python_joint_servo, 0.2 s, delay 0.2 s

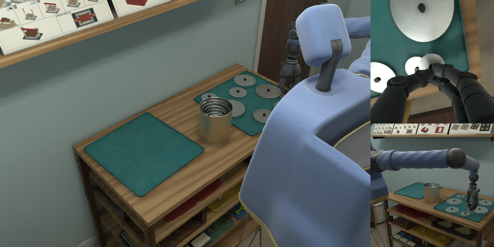R joints 109 73 -125 97 -76 6 -141, 629 -654 921, -7 2 -100, -28 -96 0, 0, tips 0 -7 176, 15 9 178, -15 4 177. Torso joints 764. Base. Camera -423 816 2081, 63 -46 -63, -59 -80 -1
arm.servo_j([1.899, 1.278, -2.186, 1.699, -1.321, 0.098, -2.463])
arm.gripper.move(0.000)
arm.move_thumb(0.000, -0.007, 0.176)
arm.move_index(0.015, 0.009, 0.178)
arm.move_middle(-0.015, 0.004, 0.177)
torso.move(0.764)
base.move(0.000, 0.000, 0.000)

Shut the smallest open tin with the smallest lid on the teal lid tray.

arm.servo_j([1.937, 1.201, -2.137, 1.859, -1.369, 0.122, -2.236])
arm.move_thumb(0.000, 0.002, 0.171)
arm.move_index(0.015, 0.000, 0.174)
arm.move_middle(-0.015, -0.001, 0.174)
